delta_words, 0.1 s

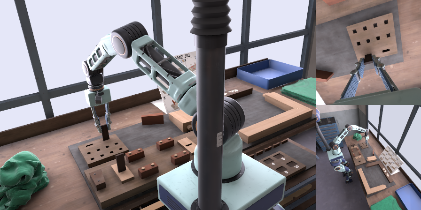R -288 630 1132, 1 100 0, -88 1 -48, 29. Base. Camera 731, -3 43 90, 100 7 0

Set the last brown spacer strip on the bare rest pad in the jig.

R right 11 up 29 near 4 tipaway 0 close 12 B500500500
